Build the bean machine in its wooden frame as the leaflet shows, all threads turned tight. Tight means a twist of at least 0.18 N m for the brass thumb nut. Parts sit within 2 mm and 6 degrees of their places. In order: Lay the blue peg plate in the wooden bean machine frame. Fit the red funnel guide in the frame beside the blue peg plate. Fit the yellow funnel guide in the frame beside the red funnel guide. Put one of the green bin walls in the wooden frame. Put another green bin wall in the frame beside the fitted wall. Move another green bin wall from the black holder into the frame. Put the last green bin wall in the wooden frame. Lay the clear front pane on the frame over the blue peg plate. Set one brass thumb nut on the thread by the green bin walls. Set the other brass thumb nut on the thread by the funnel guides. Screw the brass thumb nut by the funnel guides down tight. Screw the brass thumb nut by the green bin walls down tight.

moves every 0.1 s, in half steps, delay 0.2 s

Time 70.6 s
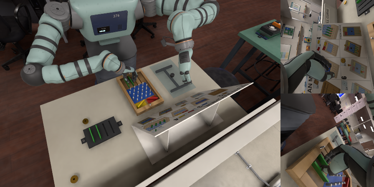C556 R494656378513598482585498552012t513527604i518552605m504552605e401609346 L552606342547588494514500599013t512474605i518448605m504448605e582579424

R498490501
R499486503
R499478503
R499468503
R493456490
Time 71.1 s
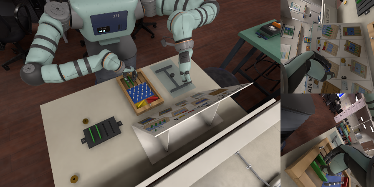C556 R494653378513598482585498552012t513527604i518552605m504552605e401607345 L552606342547588494514500599013t512474605i518448605m504448605e582579424

R481444467501500502500
R471448443501502502500
R461466421
R455480411500502500500
R453484407
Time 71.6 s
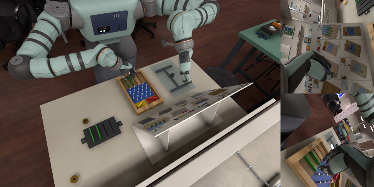C556 R489642368512598482586499551012t513527604i518552605m504552605e392597345 L552606342547588494514500599013t512474605i518448605m504448605e582579424

R453488407499502503500
R453492407
R455496406498502501500
R455500406498504501500
R454504409
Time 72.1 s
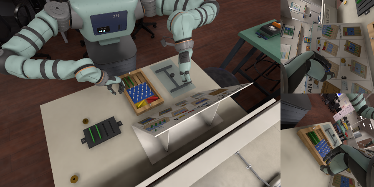C556 R476639338511598482587499550012t513527604i518552605m504552605e381595349 L552606342547588494514500599013t512474605i518448605m504448605e582579424

R454510409
R456512408498502501500
R456514410
R463518425498502501500
R475526452
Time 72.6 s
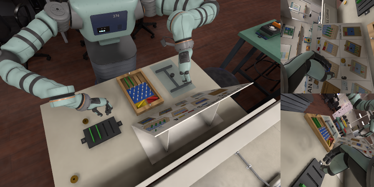C556 R463642312511598482587499548012t513527604i518552605m504552605e381599349 L552606342547588494514500599013t512474605i518448605m504448605e582579424

R489526479
R498518494
R500520500
R501532502
R499532503
